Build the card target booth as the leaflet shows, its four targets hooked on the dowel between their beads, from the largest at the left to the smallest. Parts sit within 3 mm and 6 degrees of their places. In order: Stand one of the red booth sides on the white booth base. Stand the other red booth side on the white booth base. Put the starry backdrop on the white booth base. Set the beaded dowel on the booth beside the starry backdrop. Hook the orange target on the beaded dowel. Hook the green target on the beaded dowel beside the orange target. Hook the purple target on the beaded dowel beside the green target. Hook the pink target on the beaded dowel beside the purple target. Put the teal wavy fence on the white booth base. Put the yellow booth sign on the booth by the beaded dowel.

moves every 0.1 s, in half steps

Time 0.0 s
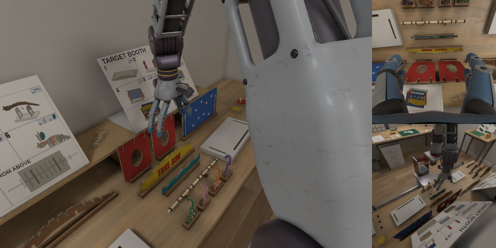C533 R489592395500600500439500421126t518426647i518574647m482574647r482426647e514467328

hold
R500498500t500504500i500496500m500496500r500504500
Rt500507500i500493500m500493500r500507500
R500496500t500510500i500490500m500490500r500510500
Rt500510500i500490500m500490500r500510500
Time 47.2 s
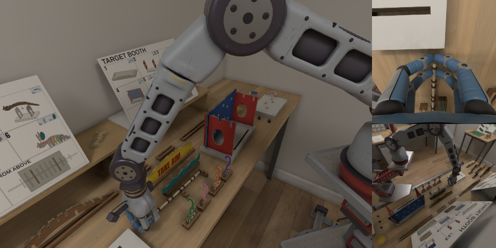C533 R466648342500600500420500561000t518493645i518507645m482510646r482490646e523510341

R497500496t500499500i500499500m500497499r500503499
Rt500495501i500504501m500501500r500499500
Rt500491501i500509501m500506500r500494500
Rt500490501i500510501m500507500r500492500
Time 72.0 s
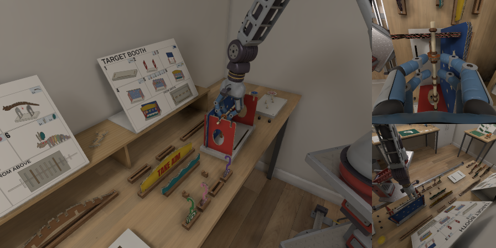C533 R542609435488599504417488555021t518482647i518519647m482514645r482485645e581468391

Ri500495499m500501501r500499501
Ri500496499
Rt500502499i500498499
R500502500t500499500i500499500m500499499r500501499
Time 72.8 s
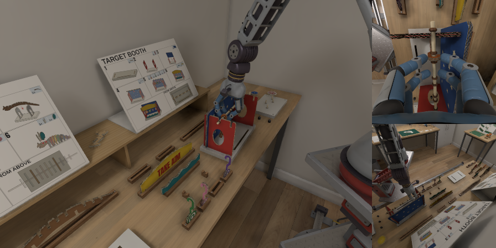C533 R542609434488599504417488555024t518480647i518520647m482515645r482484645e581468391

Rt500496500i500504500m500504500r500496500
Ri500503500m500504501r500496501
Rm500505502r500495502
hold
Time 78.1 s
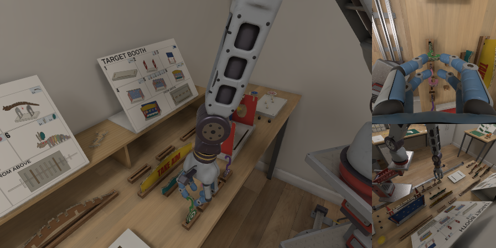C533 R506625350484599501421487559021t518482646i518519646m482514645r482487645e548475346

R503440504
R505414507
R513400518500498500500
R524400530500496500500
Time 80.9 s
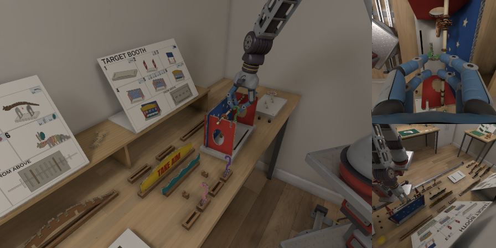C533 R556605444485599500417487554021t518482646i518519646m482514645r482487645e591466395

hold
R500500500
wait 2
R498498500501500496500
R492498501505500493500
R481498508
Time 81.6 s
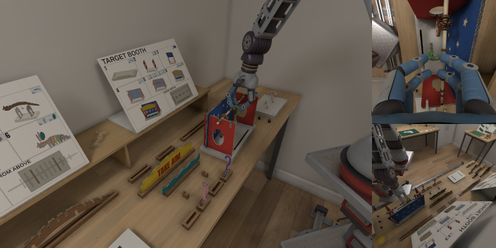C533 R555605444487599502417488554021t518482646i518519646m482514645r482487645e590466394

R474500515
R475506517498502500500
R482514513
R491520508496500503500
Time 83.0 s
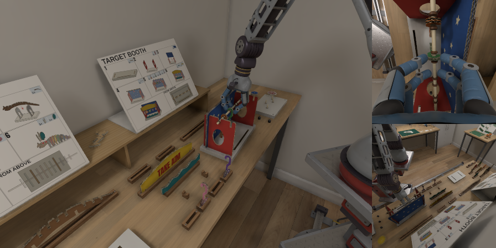C533 R550609447486599500417488555023t518481647i518520646m482514645r482486645e586470398

Rm500502500r500498500
Rt500496500i500504500m500504500r500496500
Ri500503500m500505501r500495501
Ri500502500m500505501r500494501
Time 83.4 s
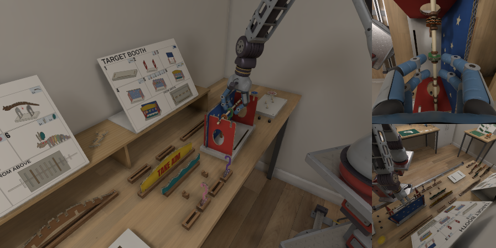C533 R551609447486599500417488555030t518477647i518523646m482518645r482483645e586470399

Rm500504501r500495501
Rm500503501
hold
hold
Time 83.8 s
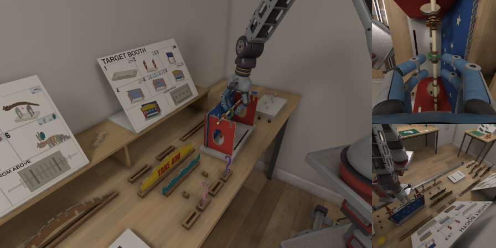C533 R551609447486599500417488555031t518477647i518523646m482522646r482478646e586470398

hold
hold
Rm500501500r500499501
R500496500
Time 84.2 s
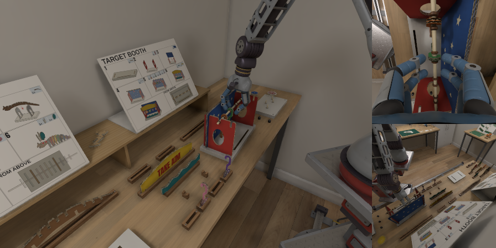C533 R551609447486599500417488555031t518477647i518523646m482522646r482478646e586470398

R502480500
R501462496t500499500i500501500m500502500r500498500
R496454480500502498500
R489460461499504494500
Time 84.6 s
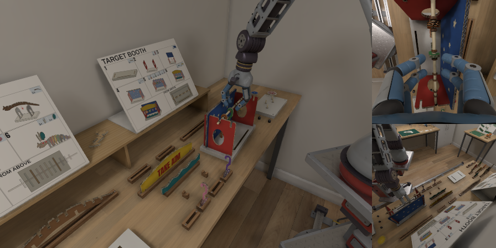C533 R551603445487599500417489555032t518476647i518524646m482524646r482476647e588467394

R480472436499506492500
R472482416499506492500
R469488398499504492500
R470490390
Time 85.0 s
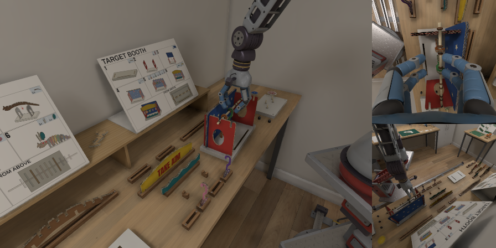C533 R546598430492600500419493558032t518476647i518524646m482525646r482475646e587462383

R471498387499500496500
R471512387499500494500
R472534393499502494500
R475550399499502494500
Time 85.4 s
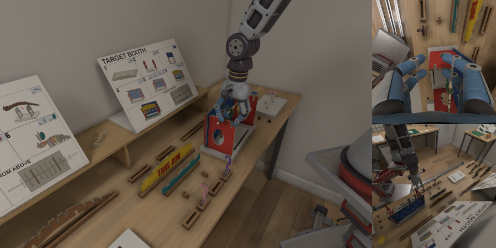C533 R540601407496600501419496559032t518476647i518524646m482525646r482475646e582459373

R482566410499504494500
R484572422499504494500
R488564443
R493546463500502498500
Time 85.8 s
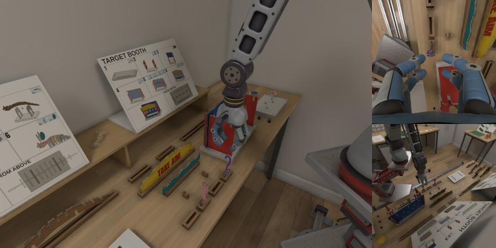C533 R536614392499600500420499560032t518476647i518524646m482525646r482475646e569465371

R497524482
hold
hold
R500500500
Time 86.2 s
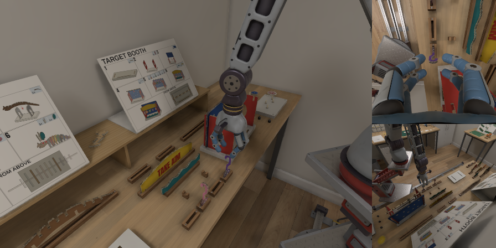C533 R536617389500600500421499561032t518476647i518524646m482525646r482475646e566467371

hold
hold
R505506507503498504500
R513512514506498509500
R520516519509498515500
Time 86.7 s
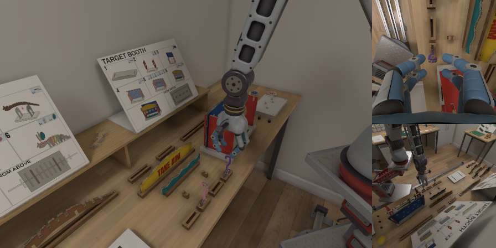C533 R537618391497600502420496560032t518476647i518524646m482525646r482475646e567467372

R524518520511500516500
R519524517509500515500
R512532512506500509500t500502500i500499500m500499500r500502500
R505534507503498506500t500505500i500496500m500496500r500505500
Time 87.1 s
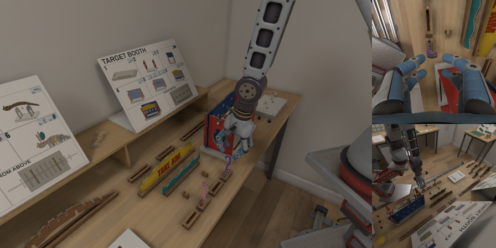C533 R540623394488599508421485560032t518476647i518524646m482525646r482476646e566469377

R502530502t500505500
R500518500t500504500i500496500m500496500r500505500
Rt500501500i500499500m500499500r500501500
Rt500504499i500494499m500495499r500506499
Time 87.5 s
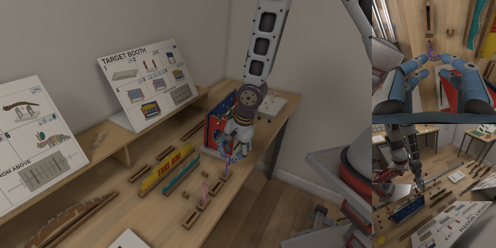C533 R540627394487599508421484559024t518481647i518521646m482520646r482481646e563472379

Rr500505498
Rt500504499m500495499
Rt500505499i500495499m500496499r500503499
hold
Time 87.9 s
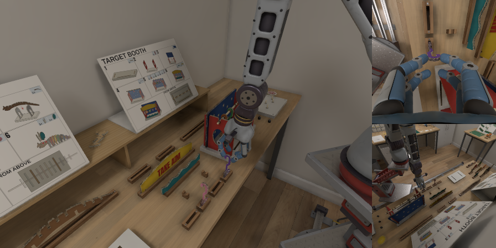C533 R540627394487599508421484559021t518482646i518519646m482516645r482486645e563472379

R500488500i500494498
R500470500t500503499i500495498m500500501
R503442504i500496499m500502501r500499501
R508418509t500502499i500497499r500498501
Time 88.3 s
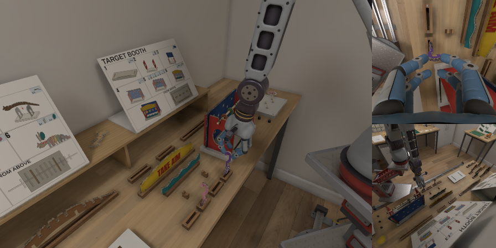C533 R540621394487599509421484559021t518482647i518519646m482515646r482487645e567468376

R520404521500500498500m500503500r500497501
R533404535t500501499i500498499
R544420553500498500500
R554444572500496500500t500503499i500495499m500499500r500501500
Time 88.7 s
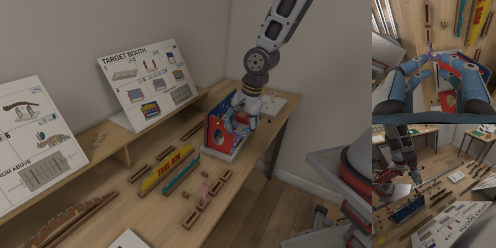C533 R546603401487599509420484559022t518482646i518520646m482517646r482484646e587456369

R556472585500494500500t500505499i500494499m500497499r500503499
R556496594500494500500
R548510599500494498500i500494498
R539516605t500504499
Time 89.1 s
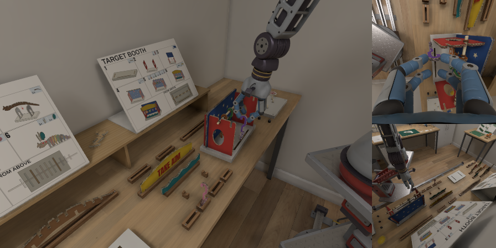C533 R557600419486599507418485556021t518483647i518519647m482515645r482487645e594456376

R530514608502496498500t500503499i500496498m500501500r500499500
R522514610502498500500t500502499i500497499m500502501r500498501
R516514609i500498500
R511514606i500497499
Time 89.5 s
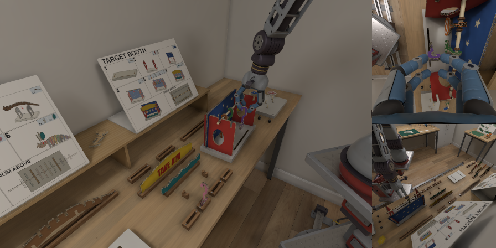C533 R563603441487599507417485554022t518482647i518520646m482516645r482485646e595462390

R509512592t500504499i500495499m500499500r500501500
R505508570
R504504542
R499502518t500503499
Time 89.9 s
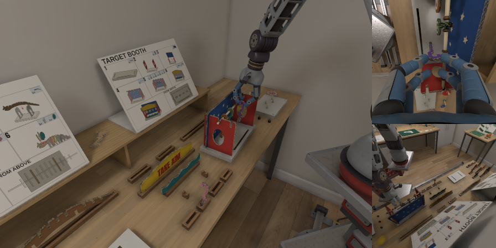C533 R564605456487599507417485554021t518483647i518520647m482516645r482486646e595467398

Rt500502499i500496499m500501500r500499500
Ri500497499
Rm500502500r500498500
hold
Rt500503499i500495499m500499500r500501500
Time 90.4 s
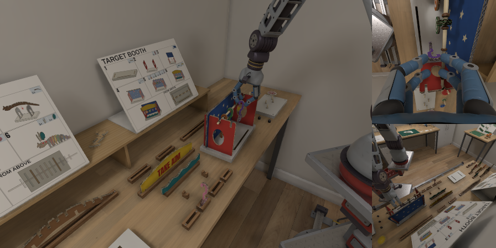C533 R564605456487599508417485554022t518482646i518520646m482517645r482484646e594468399

Rt500504499i500494498m500497499r500503499
Ri500493498
R498500502
R487500508i500495499m500499500
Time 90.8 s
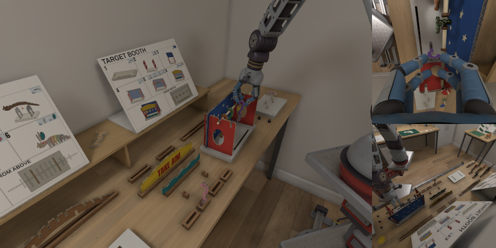C533 R564605456487599508417485554021t518482647i518519646m482514645r482487645e594468399

R476500514m500501501r500499501
R472504515t500503499i500496499
R480510512i500497499m500502501r500498501
R489518506t500502499r500498500
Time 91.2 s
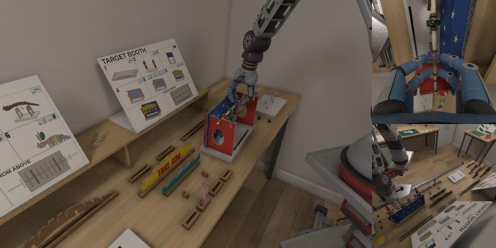C533 R559606459487599508417485554021t518482647i518520647m482516646r482486646e592470400

R496520503i500498499m500502500
R500514500r500498500
Ri500497499r500499500
Rt500504499i500494498m500498499r500503499
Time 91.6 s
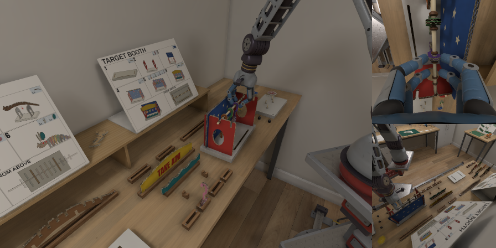C533 R559608459487599508417485554022t518482646i518520646m482517646r482484646e591471402

Ri500493498m500497499
hold
R500502500t500502499i500497499m500499500r500501500
Rt500500499i500501500m500502501r500498501
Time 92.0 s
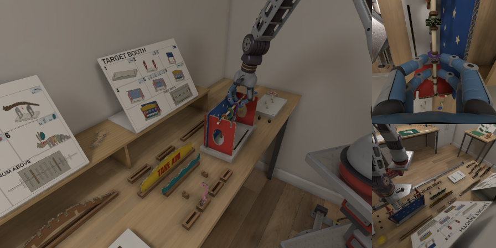C533 R559609459487599508417485554021t518482646i518519646m482515645r482487645e591471402

R500502500t500499500m500503501r500497501
R502502500i500501500r500497500
Rt500499500i500501500m500503500r500497500
Rt500499500i500502500m500503500r500497500
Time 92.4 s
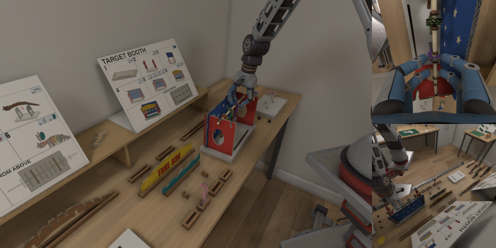C533 R559609459487599508417485554025t518481646i518521646m482518646r482483645e591471402

Rt500497500i500504500m500504500r500496500
Rt500497500i500503500r500496500
Rt500497500i500501500m500503500r500496500
Rm500502501r500496501
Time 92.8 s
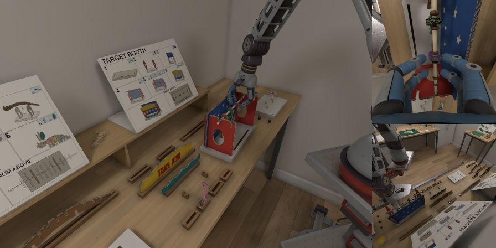C533 R559609459487599508417485554031t518477646i518524646m482522646r482479645e591471402

Rm500502501
hold
hold
hold
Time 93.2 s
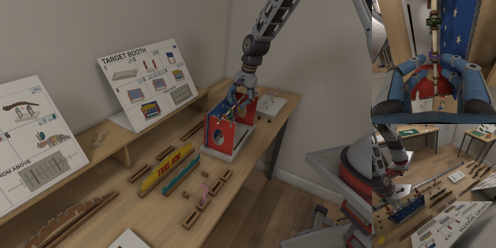C533 R559609459487599508417485554031t518477646i518524646m482523647r482477646e591471402

hold
R502478498
R501458494t500499500i500501500m500501500r500498500
R494448481500500498500
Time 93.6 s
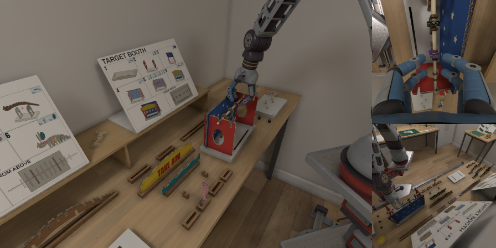C533 R559603458487599508417485554032t518476646i518524646m482523647r482476646e592469400

R483458462497502494500t500499500
R470470434495504493500m500501500
R458484414495502493500
R449494399497502494500
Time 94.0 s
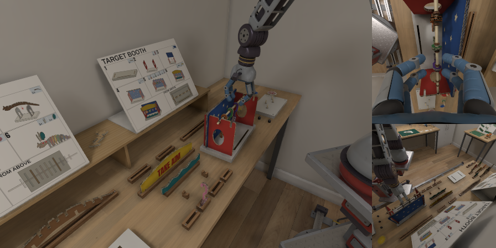C533 R553598444492599506418490556033t518476646i518525646m482524647r482475646e590464391

R448498394497502496500
R447498390497502496500
R448500392497502496500
R448502392497502496500
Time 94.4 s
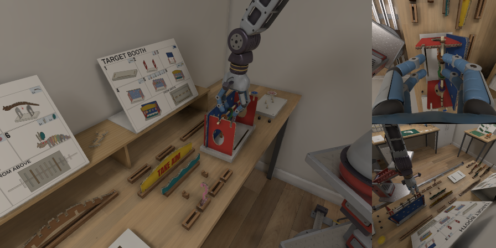C533 R542598423494600505418493557033t518476646i518525646m482525647r482475646e585460379

R450506391496502499500
R450510391496502499500
R448516392
R448522392498502498500
